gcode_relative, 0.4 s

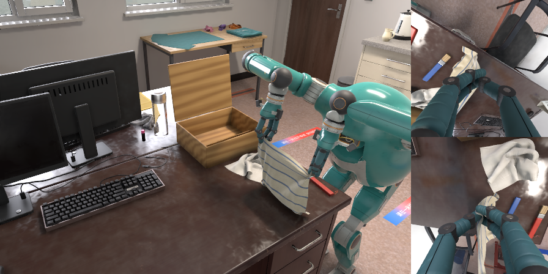R 513 -115 212, 24 0 -97, -97 -1 -24, 0, tips 0 -5 146, 12 1 145, -12 5 148. L 512 125 212, 25 -1 -97, 85 48 22, 0, tips 0 -7 141, 12 3 143, -12 -4 147. Base. Camera 1247 599 810, -48 -72 -51, -83 55 1

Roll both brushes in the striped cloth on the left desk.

T1 G91 G1 X39.8 Y0.6 Z-27.3
T2 G91 G1 X40.5 Y-0.3 Z-26.4
